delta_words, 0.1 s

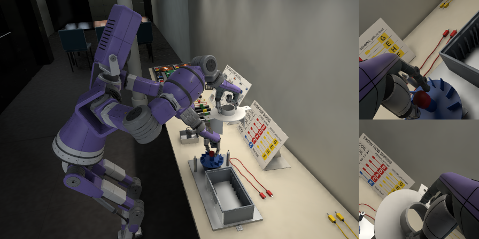R 160 471 897, 1 100 0, 94 -1 35, 33, tips 15 14 124, 15 80 125, 7 45 63, -10 43 56. L 112 771 1013, 0 100 0, -99 0 10, 7, tips -2 -31 124, 31 -61 126, 7 -45 70, -10 -42 62. Base. Camera 883, -3 49 87, 100 6 0

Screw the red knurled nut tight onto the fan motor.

R up 1 close 15t501518497i502482497m500500500r500500500 L left 1 near 1 tipaway 0 open 11t512508500i488492500m500500499r500500500 B500500500
